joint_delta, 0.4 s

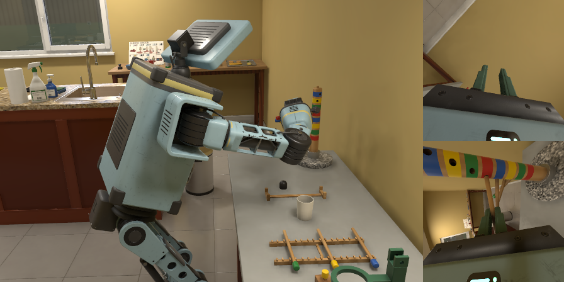R joints 96 15 -70 81 -125 37 88, 670 81 245, 58 70 -42, -2 -50 -87, 9. L joints -3 57 69 79 96 -64 66, 364 782 265, 92 5 -38, 33 38 86, 27. Torso joints 426. Base. Camera -313 -1271 732, 36 87 -34, 92 -39 -3

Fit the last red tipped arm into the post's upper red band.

R507488499465526489469491 L500500500499500500499500 B500500500
